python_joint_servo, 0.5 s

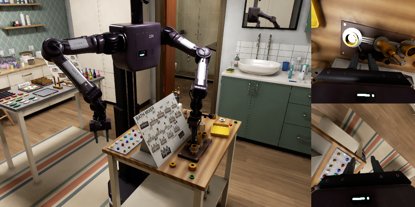R joints 69 98 -123 121 -39 -21 -48, 203 -402 110, 0 0 -100, -51 -86 0, 47. L joints 70 13 -111 67 -59 -8 -12, 479 66 65, 0 0 -100, 38 -92 0, 27. Torso joints 922. Base. Camera 1231 -950 814, -67 62 -40, 68 73 -1
right.servo_j([1.201, 1.717, -2.144, 2.110, -0.689, -0.374, -0.843])
right.gripper.move(0.047)
left.servo_j([1.230, 0.233, -1.940, 1.177, -1.035, -0.147, -0.207])
left.gripper.move(0.027)
torso.move(0.922)
base.move(0.000, 0.000, 0.000)

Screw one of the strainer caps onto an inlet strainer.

right.servo_j([1.201, 1.717, -2.145, 2.111, -0.687, -0.375, -0.843])
left.servo_j([1.274, 0.291, -1.941, 1.281, -1.056, -0.151, -0.163])
